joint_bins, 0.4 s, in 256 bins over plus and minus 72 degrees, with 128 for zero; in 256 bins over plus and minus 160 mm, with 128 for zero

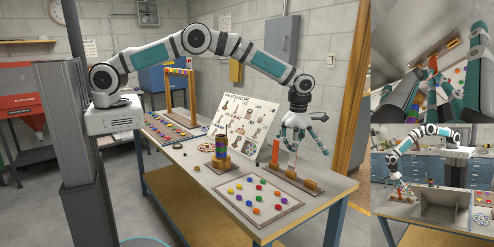R joints 19 65 56 0 60 148, 725 -232 140, -1 0 -100, -97 -22 1, 2, tips 0 -7 147, 105 -34 136, 6 7 149, -7 8 147, -103 -33 138. Torso joints 806. Base. Camera 121 -896 535, 23 92 -32, 96 -26 -6

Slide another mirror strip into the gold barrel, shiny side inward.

128 121 131 128 132 126 0 128 128 128 126 129 129 128 128 128 128 128 128 135 130 132 128 128 128 128
